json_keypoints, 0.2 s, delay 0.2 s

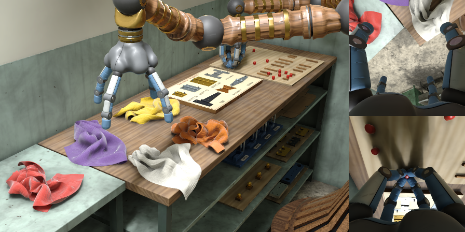R 687 -307 27, 0 0 -100, -68 73 0, 8, tips 0 -14 178, 14 0 178, 0 13 178, -13 0 178. L 520 799 259, 0 0 -100, 0 -100 0, 195, tips 0 110 179, 110 0 179, 0 -110 179, -110 0 179. Base. Camera -95 1694 746, 43 -79 -43, -87 -49 2
{"right": {"points": [686.5, -306.6, 146.6, 696.1, -317.0, 26.6, 677.3, -296.9, 26.5], "thumb": [0.0, -13.8, 177.9], "index": [14.0, -0.4, 177.9], "middle": [0.0, 13.3, 177.8], "ring": [-13.1, 0.0, 178.1]}, "left": {"points": [520.1, 799.5, 378.8, 519.8, 691.8, 258.8, 519.8, 907.2, 258.7], "thumb": [0.0, 109.7, 178.8], "index": [109.8, 0.0, 178.8], "middle": [0.0, -109.8, 178.8], "ring": [-109.8, 0.0, 178.8]}, "base": [0.0, 0.0, 0.000]}

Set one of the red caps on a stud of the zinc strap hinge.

{"right": {"points": [686.4, -305.6, 157.1, 693.5, -313.3, 37.1, 679.8, -298.7, 37.0], "thumb": [0.0, 8.7, 162.8], "index": [-18.4, -0.3, 153.7], "middle": [-0.1, -19.0, 153.6], "ring": [19.2, 0.1, 153.9]}, "left": {"points": [519.6, 799.6, 379.0, 519.5, 691.9, 258.9, 519.5, 907.3, 259.0]}, "base": [-0.1, 0.0, 0.000]}
